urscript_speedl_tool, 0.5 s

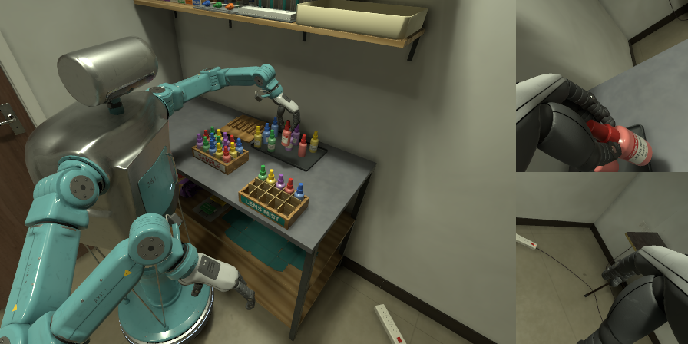R -70 564 285, 0 100 0, 99 0 -14, 96, tips 15 -12 123, 21 106 124, 4 106 125. L 127 540 978, 1 100 0, -97 1 24, 15, tips 15 -32 124, 24 -63 125, 7 -62 125. Base. Camera 752, 1 62 78, 100 -1 0

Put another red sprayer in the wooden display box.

speedl(in_tool([0.000, 0.000, 0.000, 0.00, 0.00, 0.00]), a=5) # right
rq_move(0) # right
set_thumb([0.000, 0.000, 0.000]) # right
set_index([0.000, 0.000, 0.000]) # right
set_middle([0.000, 0.000, 0.000]) # right
speedl(in_tool([0.250, 0.088, -0.016, 0.03, 0.03, 1.01]), a=5) # left
rq_move(253) # left
set_thumb([-0.002, 0.002, 0.002]) # left
set_index([0.000, 0.000, 0.000]) # left
set_middle([0.000, 0.000, 0.000]) # left
set_base([0.000, 0.000, 0.000])
